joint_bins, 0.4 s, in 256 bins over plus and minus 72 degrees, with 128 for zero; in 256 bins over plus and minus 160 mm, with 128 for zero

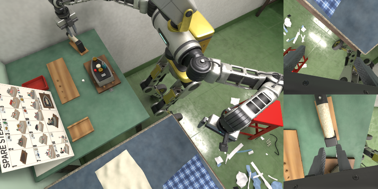R joints 94 49 -78 69 -93 105 89, 528 -354 157, 0 0 -100, -93 -37 0, 24. L joints 90 144 -71 133 -77 104 -155, 89 479 146, 0 0 -100, 57 -82 0, 110. Torso joints 371. Base. Camera 428 502 863, -15 -40 -90, -92 39 -1

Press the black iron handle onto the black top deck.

123 129 127 130 127 122 128 120 128 128 128 128 128 128 128 255 128 128 128 128
